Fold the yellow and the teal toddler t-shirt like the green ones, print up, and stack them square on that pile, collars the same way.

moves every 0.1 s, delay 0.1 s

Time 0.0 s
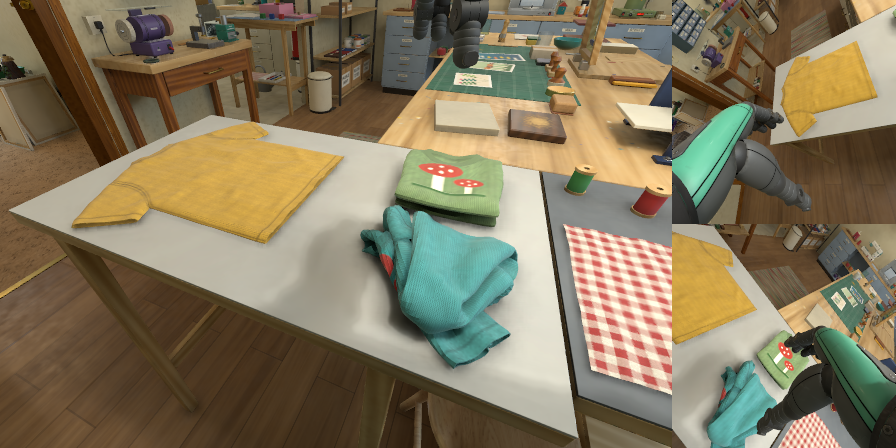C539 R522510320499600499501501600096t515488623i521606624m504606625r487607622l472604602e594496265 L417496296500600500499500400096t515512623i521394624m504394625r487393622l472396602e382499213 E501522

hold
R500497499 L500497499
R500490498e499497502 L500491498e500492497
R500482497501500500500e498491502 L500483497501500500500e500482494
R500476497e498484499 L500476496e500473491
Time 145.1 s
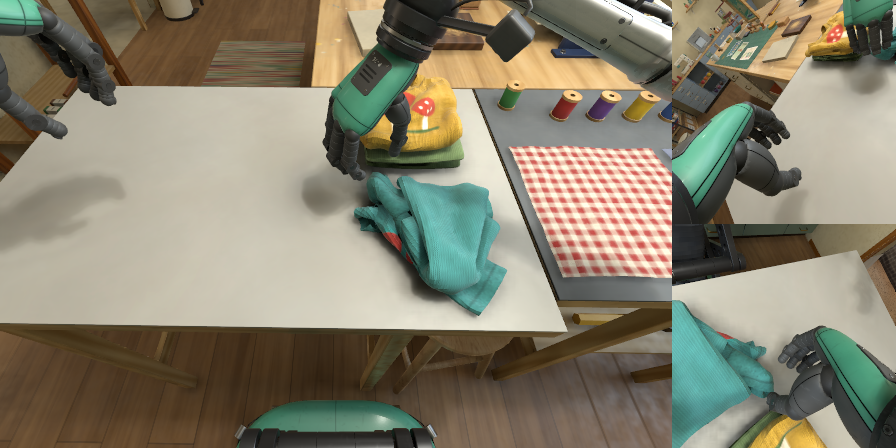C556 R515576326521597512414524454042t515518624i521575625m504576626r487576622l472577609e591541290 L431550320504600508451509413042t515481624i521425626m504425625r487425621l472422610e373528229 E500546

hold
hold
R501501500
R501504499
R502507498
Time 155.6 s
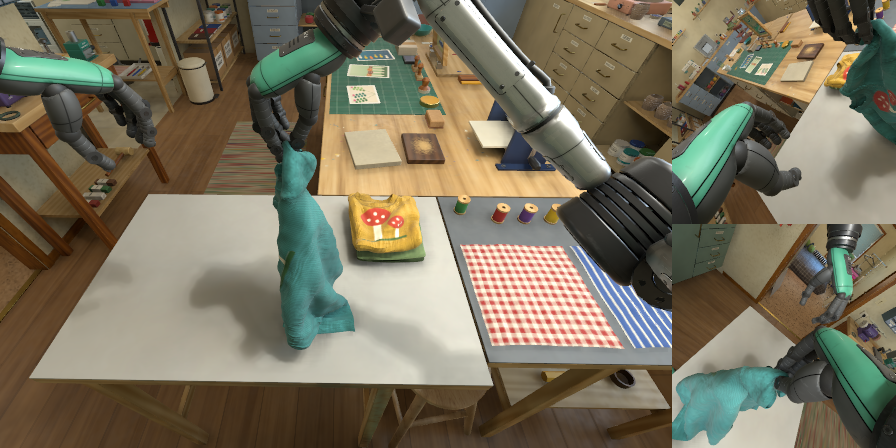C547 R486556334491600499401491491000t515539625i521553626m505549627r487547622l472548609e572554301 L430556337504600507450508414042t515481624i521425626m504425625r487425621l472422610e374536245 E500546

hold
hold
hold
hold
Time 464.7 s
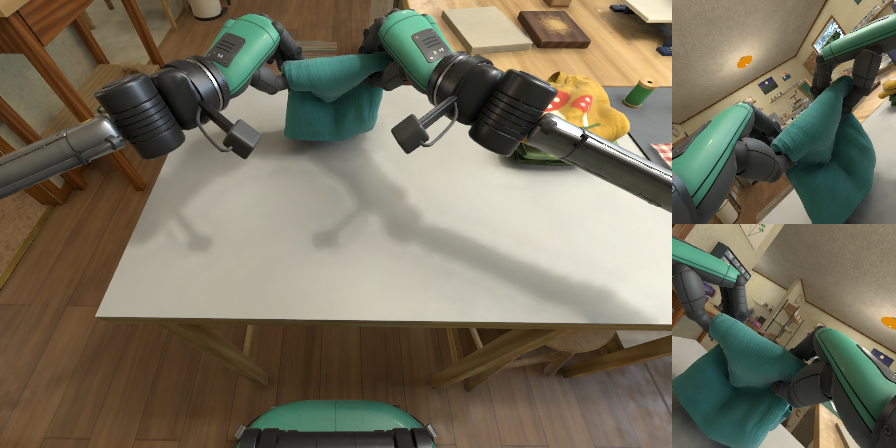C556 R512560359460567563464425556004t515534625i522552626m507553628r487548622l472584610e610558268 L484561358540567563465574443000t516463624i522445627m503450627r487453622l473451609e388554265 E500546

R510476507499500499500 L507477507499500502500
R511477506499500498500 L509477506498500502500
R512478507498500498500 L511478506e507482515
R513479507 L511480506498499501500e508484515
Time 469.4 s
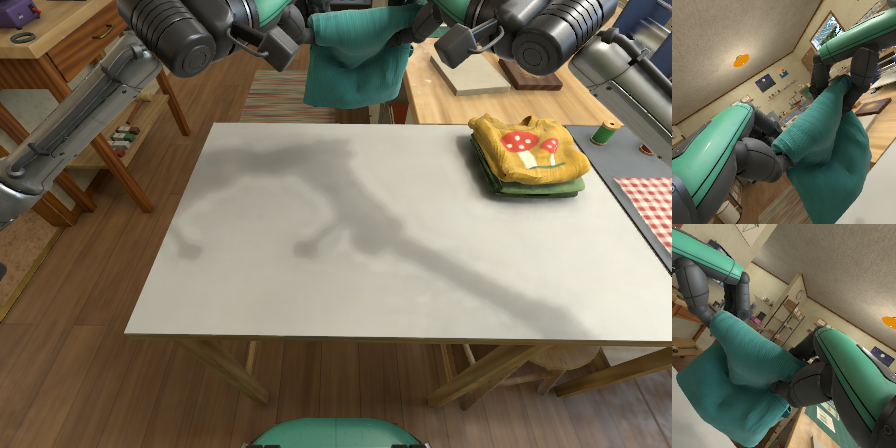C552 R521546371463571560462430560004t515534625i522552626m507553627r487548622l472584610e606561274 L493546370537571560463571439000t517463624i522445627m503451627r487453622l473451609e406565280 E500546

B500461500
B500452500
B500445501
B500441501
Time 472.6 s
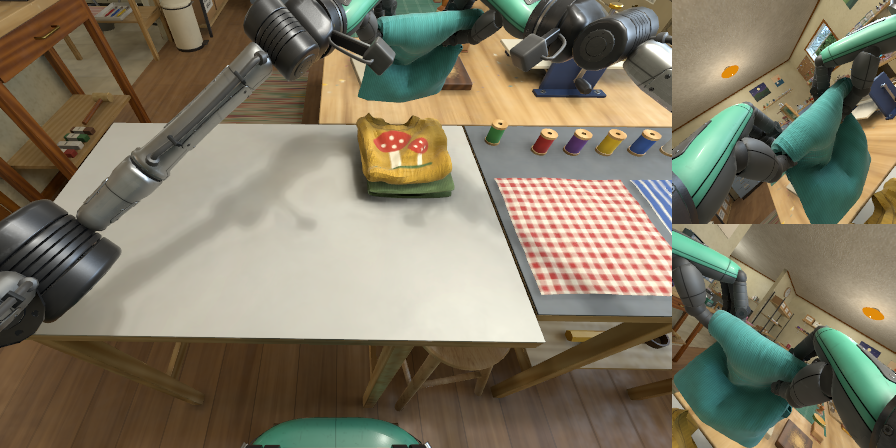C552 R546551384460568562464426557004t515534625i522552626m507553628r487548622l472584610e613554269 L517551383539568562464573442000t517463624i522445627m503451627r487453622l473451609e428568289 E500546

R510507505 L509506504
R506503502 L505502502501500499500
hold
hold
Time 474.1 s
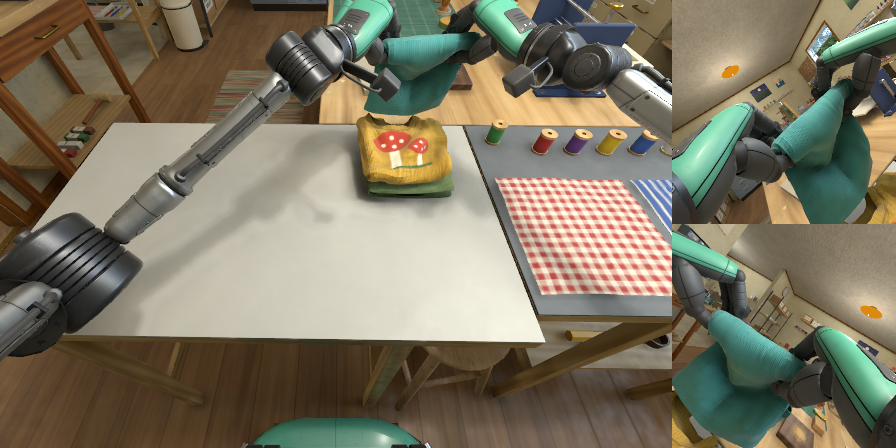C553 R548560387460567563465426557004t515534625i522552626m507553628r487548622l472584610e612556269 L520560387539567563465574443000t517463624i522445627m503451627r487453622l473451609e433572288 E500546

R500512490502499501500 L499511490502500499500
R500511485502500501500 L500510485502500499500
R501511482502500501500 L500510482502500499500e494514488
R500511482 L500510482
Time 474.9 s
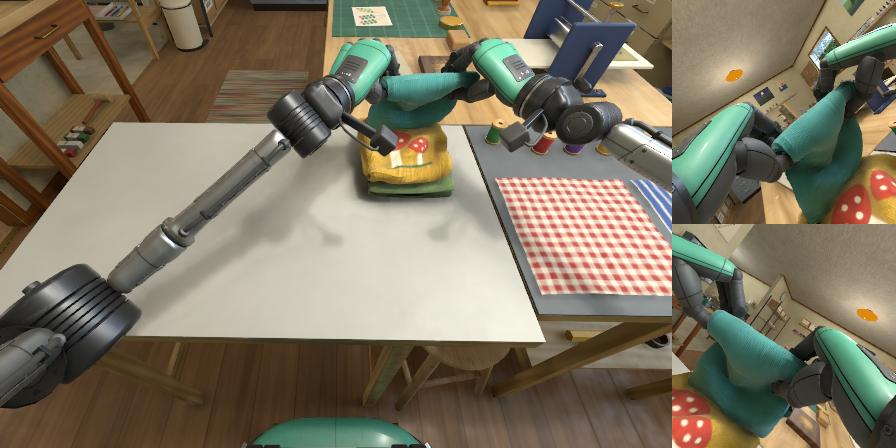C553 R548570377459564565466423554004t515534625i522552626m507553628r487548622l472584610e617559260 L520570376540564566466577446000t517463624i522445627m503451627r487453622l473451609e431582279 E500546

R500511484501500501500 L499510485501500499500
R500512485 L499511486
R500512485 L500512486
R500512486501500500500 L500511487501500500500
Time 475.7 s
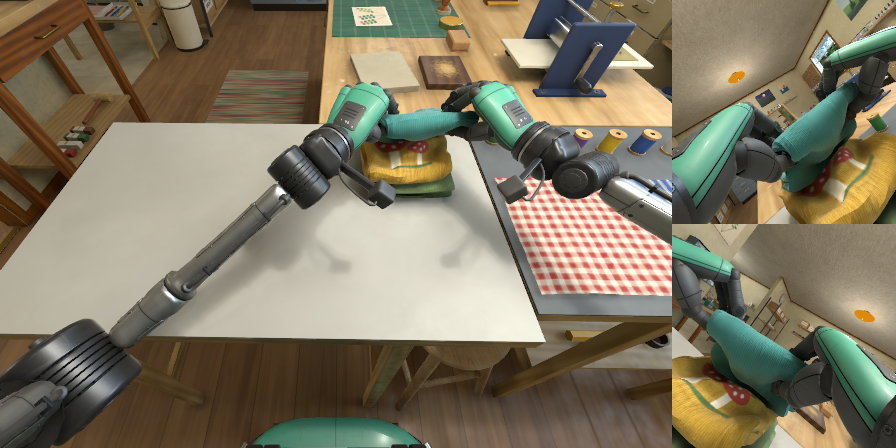C553 R548580365458562566467422553004t515534625i522552626m507553628r487548622l472584610e619564250 L520580365541562567468579447000t517462624i522445627m503451627r487453622l473451609e431592267 E500546

R500511489 L499510490
R500508491 L500508492
R500506494 L500506494
R500503497
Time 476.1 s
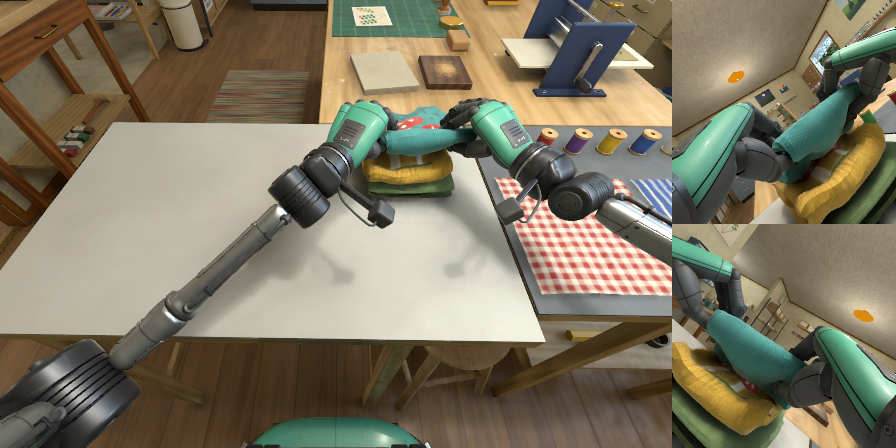C553 R548584362458561567467421552004t515534625i522552626m507553628r487548622l472584610e619565246 L520584361541562567467579447000t517462624i522445627m503451627r487453622l473451609e431595262 E500546

R500501498 L499501499
hold
hold
hold
hold
hold
hold
hold
hold
hold
hold
hold
hold
hold
hold
hold
hold
hold
hold
hold
hold
hold
hold
hold
hold
hold
hold
hold
hold
hold
Lt504458476
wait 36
R499499499 L498499500
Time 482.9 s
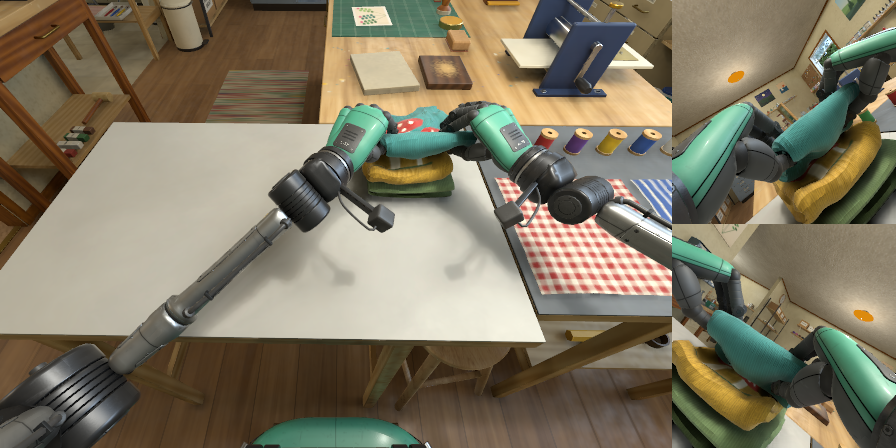C553 R548585361458561567467421552004t515534625i522552626m507553628r487548622l472584610e620565246 L520585360541562567467578447000t517462624i522445627m503450627r487453622l473451609e431596261 E500546

R498499498500501500500 L497499500501501500500
R496499497 L496499499
R495500496500502500500e484528488 L495500499500502500500
R495500496e482529488 L494500498
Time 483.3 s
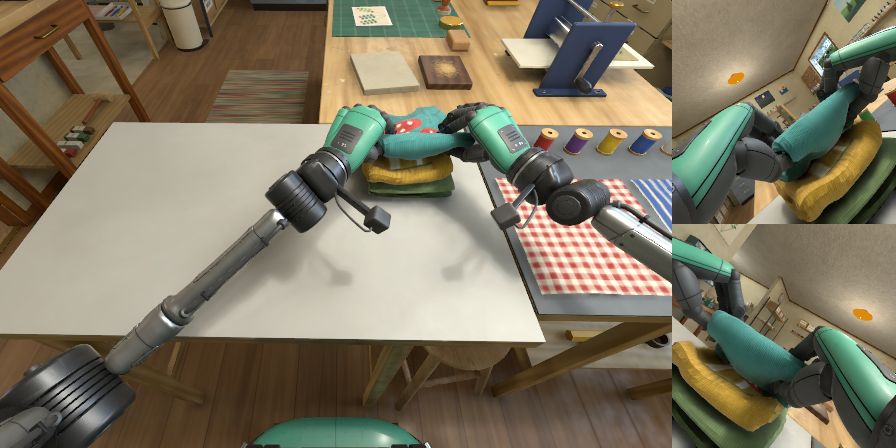C553 R547585360458561567468421552004t515534625i522552626m507553628r487548622l472584610e617570244 L519585360542561567467579448000t517462624i522445627m503450627r487453622l473451609e430596261 E500546

R496502496500502500500e481528488 L494501498500502500500
R496502496500502500500e484522491 L495503498500502500500
R497502497500502500500 L496503499500502500500
R497503497 L496503499
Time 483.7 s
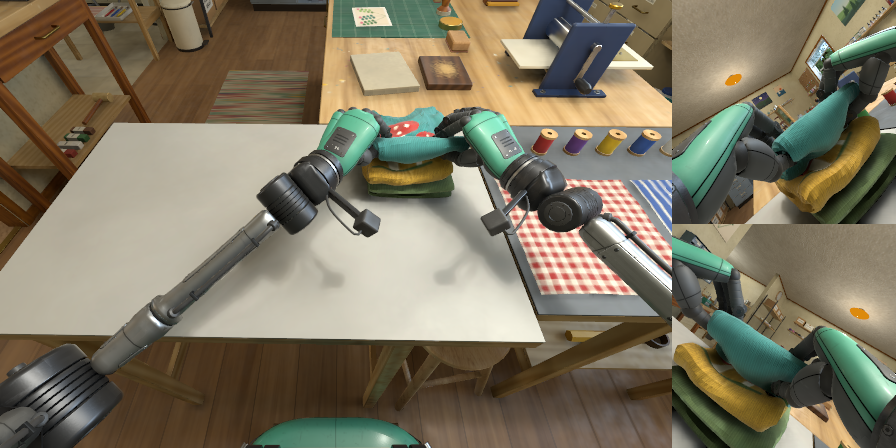C552 R545586359460562568469421553004t515534625i522552626m507553628r487548622l472584610e610581239 L517586360544561566465579449000t517462624i522445627m503450627r487453622l473451609e426595261 E500546

R497504497500501500500 L496504499499501500500
R498503498 L497503499
R499502499 L498502499500501500500
R499500499 L498501500
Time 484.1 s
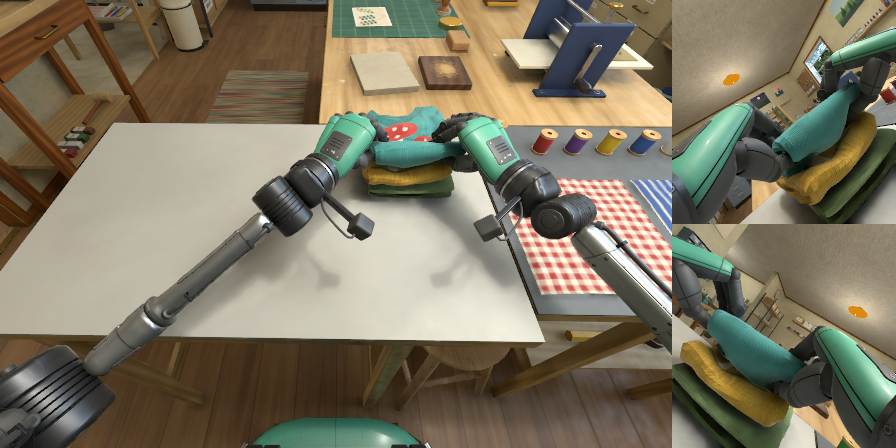C552 R545588358461562568470421554004t514534625i522552626m507553628r487548622l472584610e607585237 L516588359544562565465579449000t517462624i522445627m503450627r487453622l473451609e425594261 E500546

hold
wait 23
R500498500t506541478i497475487m498485491r500501500l500499500 Lt503462480i497525489m503512493r500498500l499498501
R500498501t503522490i499492496m497499496r499511501l500498500 L500498501t500482492i498508495m501498497r499488501l498491502
R499497501t501495498i500514500m498515498r499521500l500497500 Lt498510500i499486500m501480501r499478501l498478501
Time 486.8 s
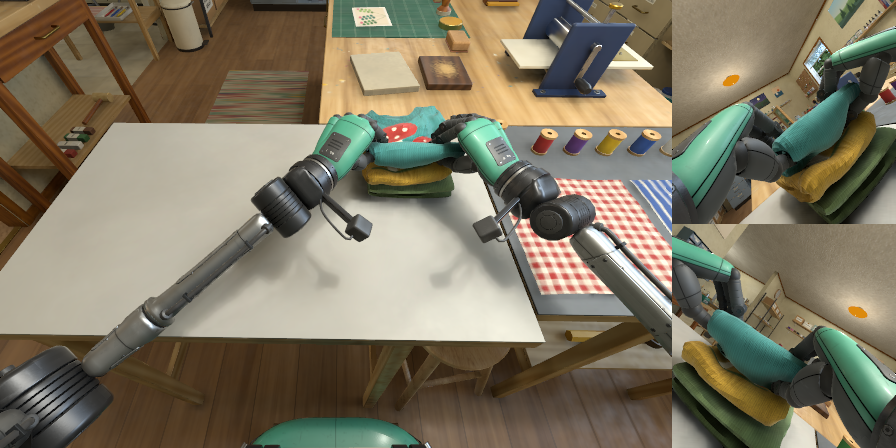C552 R544588358461562568470421554004t515534625i522552626m507554628r487549622l472583610e606585237 L516588359545561565465579450000t517462624i522444627m502451627r487453622l473451609e424594260 E500546

Rt501483500i499521500m498520500r500523500l500497500 L500498501t498523501i500481499m501475500r500477500l500476500
R499497501t501479500i498521499m499517498r501518499l500497499 Lt498526501i500480498m502478499l501483499
Rt500482501i499516498m499513499r500509499 L501498501t499518500i500488498r501490499l501491499
R499498501t500494500i500506499m500505499r501505499 L501498501t500505499i500496499m501496499r500494499l501494499
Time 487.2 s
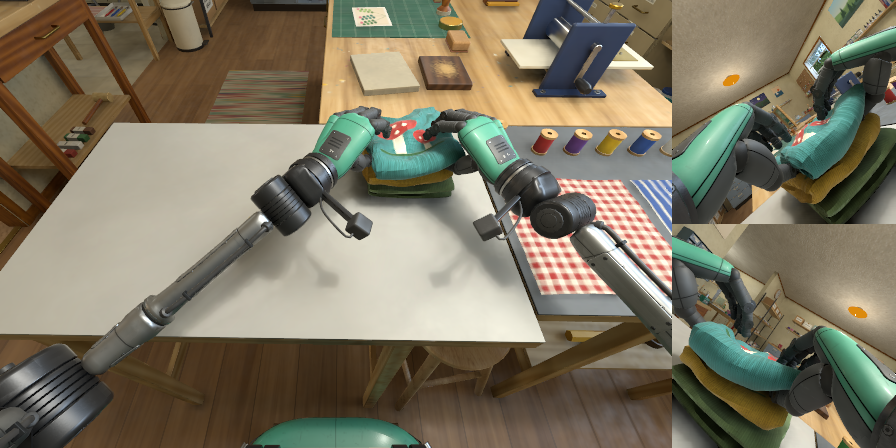C552 R544588359461562568470421554034t515523624i521571626m504572626r487572623l472580610e606585238 L516588359545562565465579450036t515478625i521427626m503428626r487429622l471427610e424594261 E500546

R499498501i501501499m500502500 L501497501i500501500
R499497501t500502500i500499500 L501497501t500498500r500498500
R499497501 L501497501
R498498501 L501498501
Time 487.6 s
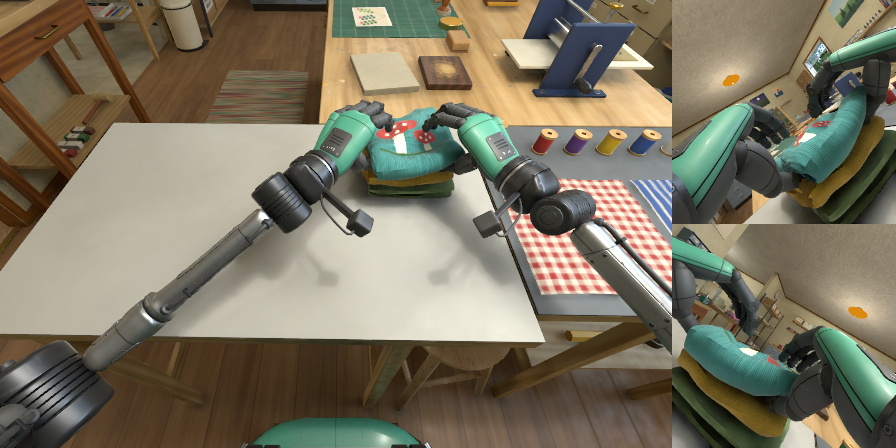C552 R544587359461562568470421554045t515516624i521577625m504577625r488577622l472579609e606585238 L516587360545562565465579449045t515483624i521424625m504424625r487424621l472421609e424594262 E500546

R499498501 L501498501
R499497501 L501497501
R499497501 L501497501
R499497502 L501497501
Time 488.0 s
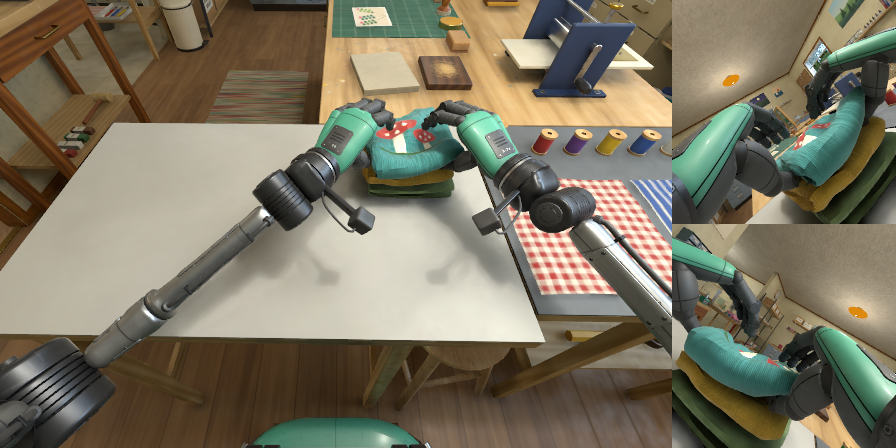C552 R544586359461562568470421554045t515517624i521577625m504577625r488577622l472579609e605586239 L516586360545562565465579449044t515483624i521424625m504424625r487423622l472421609e425593263 E500546

R499497502 L501498502
L501498502
R499498501 L501498501
hold
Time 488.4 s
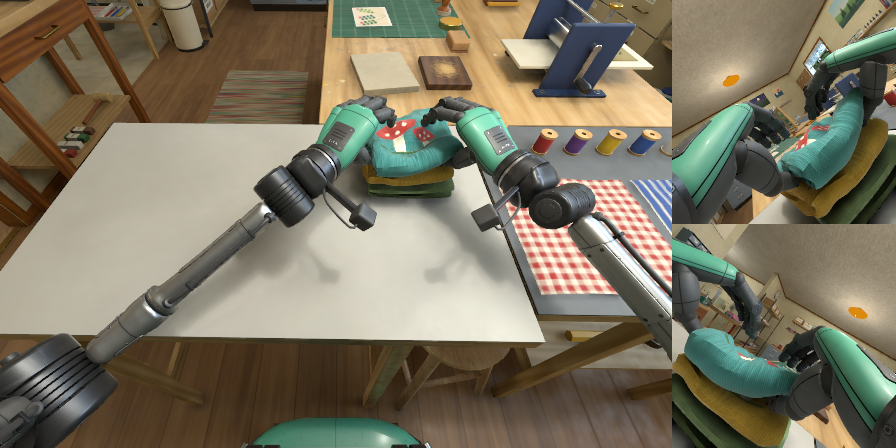C552 R543585360461562568470421554045t515517624i521577625m504577625r488577622l472579609e605586240 L517585361545562565465579450044t515483624i521424625m504424625r487423622l472421609e425593263 E500546

hold
hold
hold
R503499499 L498499499
R506499499 L496499499
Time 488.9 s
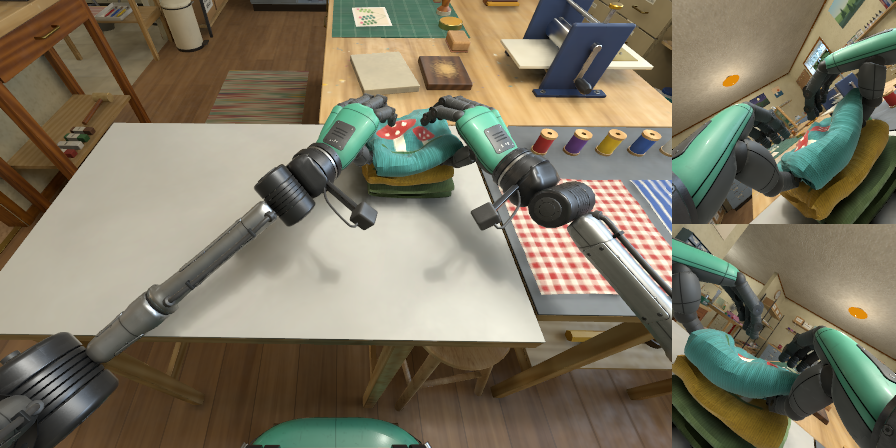C552 R543585360461562568470421554045t515517624i521577625m504577625r488577622l472579609e604586240 L517585361545562565465579450044t515483624i521424625m504424625r487423622l472421609e425593264 E500546

R509499498 L493500498
R511499497 L491500497
R514498496 L490500496
R515498495 L489499495
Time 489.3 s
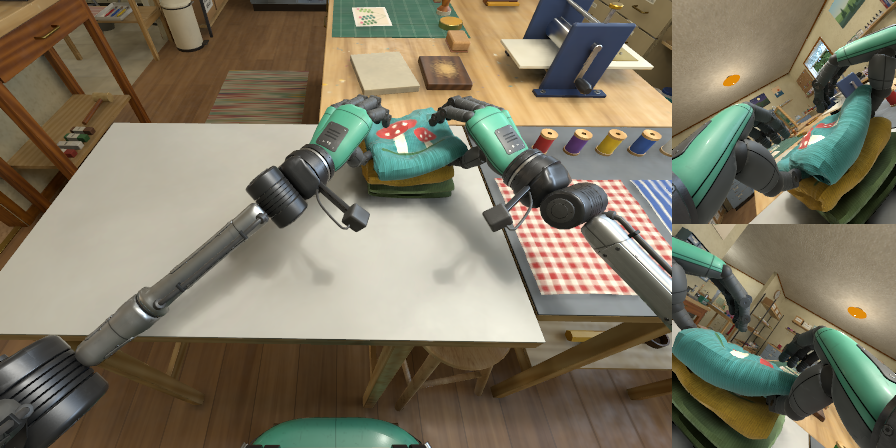C552 R547584359461562568470421554045t515517624i521577625m504577625r488577622l472579609e608583239 L514585360545562565465579450044t515483624i521424625m504424625r487423622l472421609e423592263 E500546

R516499495 L488499495
R516499494 L488499495
R516499494 L487499494
R515499494 L487499494
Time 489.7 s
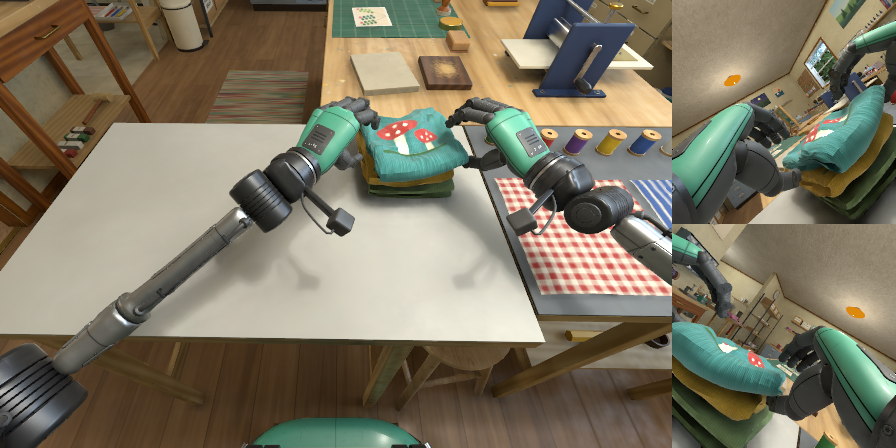C552 R554584357461562569470421554045t515517624i521577625m504577625r488577622l472579609e617572238 L509584358545561565465579450044t515483624i521424625m504424625r487423622l472421609e418592260 E500546

R515498494 L487498494
R514498493 L487498494
R512497492 L487497493
R512496492 L487496492
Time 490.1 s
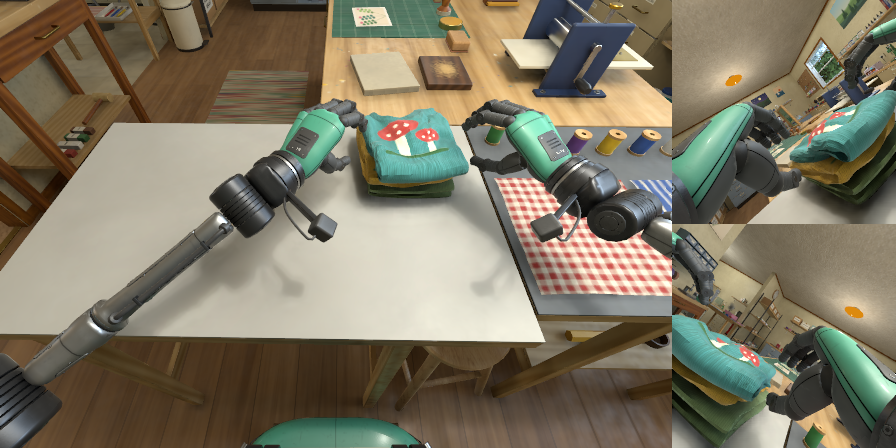C552 R560583355461562569470421554044t515517624i521577625m504577625r488577622l472579609e624559237 L504584356545561565465579450044t515483624i521424625m504424625r487423622l472421609e413591257 E500546

R512494492 L488493492
R512493492 L488493492
R510492492 L488493492
R508493493 L490492492
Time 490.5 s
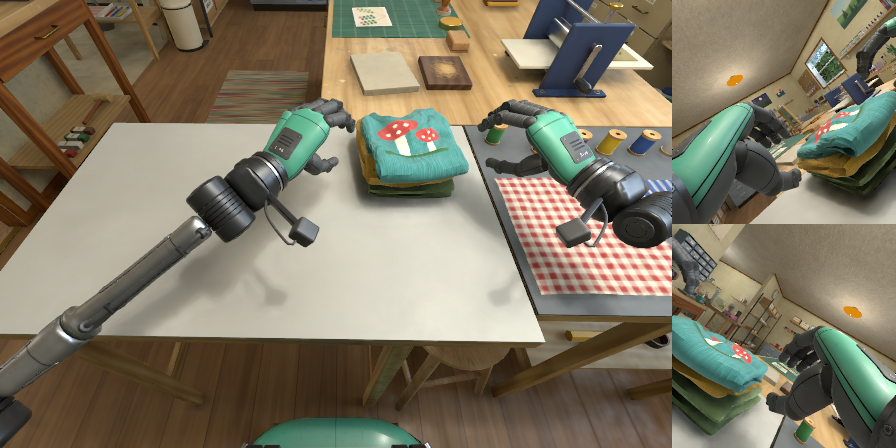C552 R565581352461562569470421554044t515517624i521577625m504577625r488577622l472579609e627549235 L499581352545561565465579450044t515483624i521424625m504424625r487423622l472421609e408589255 E500546

R506494494 L492493494
R504496496 L494495496
R502497498 L497497497
L499499499499500500500
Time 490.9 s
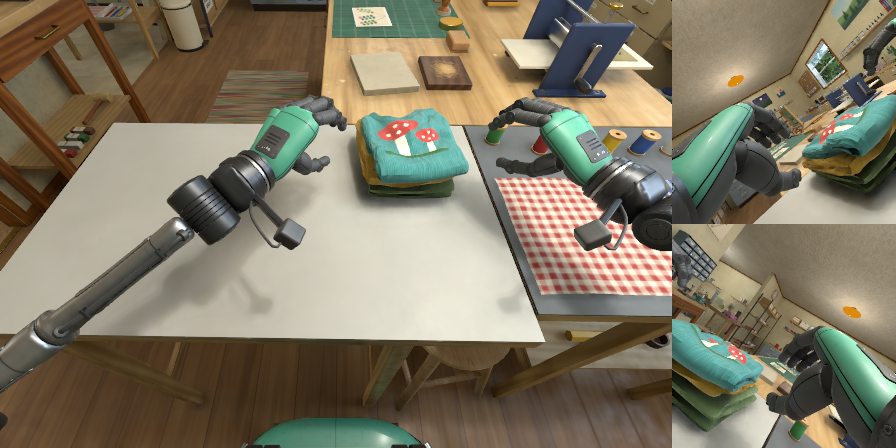C552 R567579349461562569470421554044t515517624i521577625m504577625r488577622l472579609e629539235 L496578350545561565465579450044t515483624i521424625m504424625r487423622l472421609e404587253 E500546

hold
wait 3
Li500499500
Lt516492501i500488500m500495501r500499500
Lt540474494i502467496m500479503r499488501l499496500
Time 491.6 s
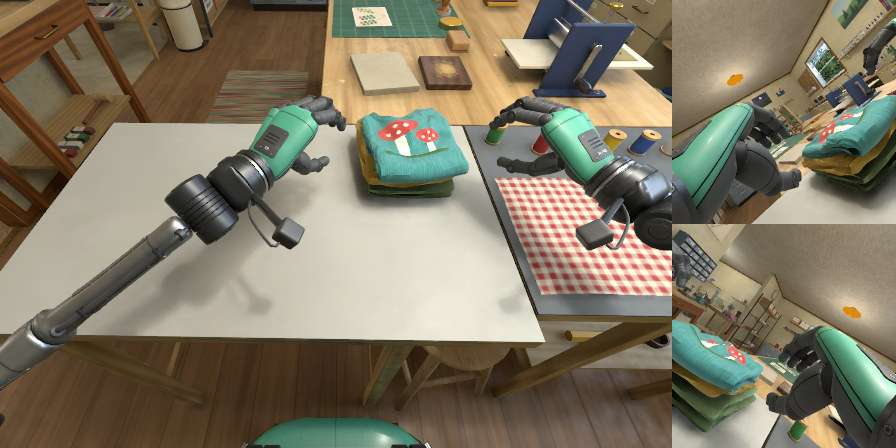C552 R567578349461562569470421554044t515517624i521577625m504577625r488577622l472579609e629538235 L496578350545562565465579449044t515483624i521424625m504424625r487423622l472421609e403587253 E500546

Lt552452478i504445482m500455498r498466498l495485497
Lt539437461i505450476m501440485r496447487l492475491
Lt504435454i503469481m501450480r496447476l490466481
Lt489457468i502488490l493473483
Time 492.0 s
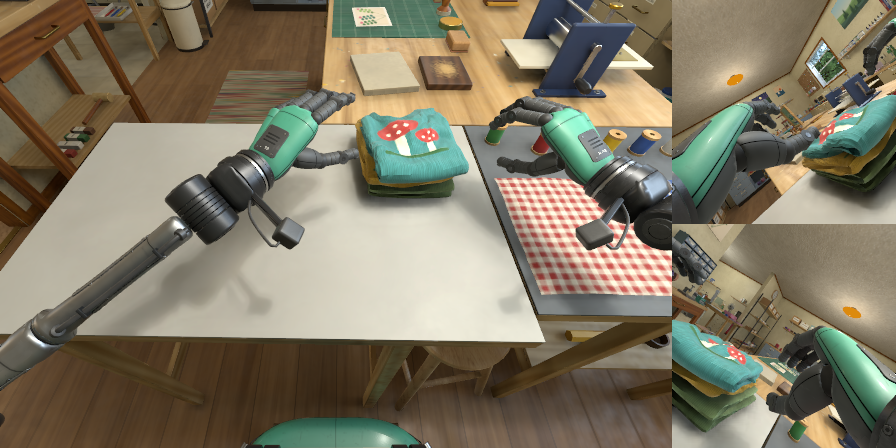C552 R567578349461562569470421554044t515517624i521577625m504577625r488577622l472579609e629538235 L496578350545562565465579449049t569441607i525373612m504381625r485391620l468408607e403587253 E500546

Li501492492m500489491l496485489
Lt492493495i501496495m500492492r500495495l498492493
Lt496497499i500496496r500497498l499496495
R501499498 L502500501500502501500t497498499
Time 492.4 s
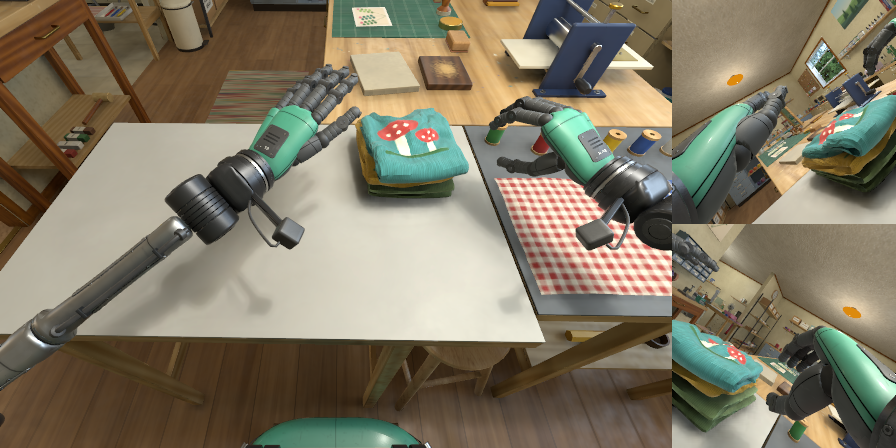C552 R567578349461562569470421554044t515517624i521577625m504577625r488577622l472579609e629538235 L496578350545562565465579449028t558398575i527358598m504351607r482357599l461381590e403587253 E500546

R502498497499500499500 L505500502499505502500t498499500r500499499l500498497
R503497495498500499500 L507500503497508503500i500499499l499498497
R504496494497500498500 L510501504496510504500i500499498l499498497
R505495493497500498500 L512502505495512505500
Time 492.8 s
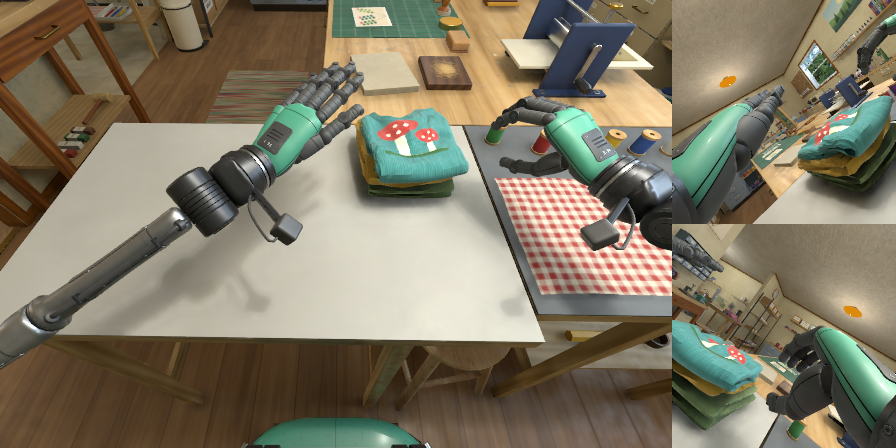C552 R568578348462563568469422555044t515517624i521577625m504577625r488577622l472579609e629532236 L498579350547564561460577450029t555396574i526356597m504347603r482355598l461379588e401582257 E500546

R505494492496500498500 L514503506495513505500
R506494491496500498500 L515503507495513505500i500499498
R505494490496500498500 L516504507495514505500i500499498
R505494490497500498500 L517505506495514505500
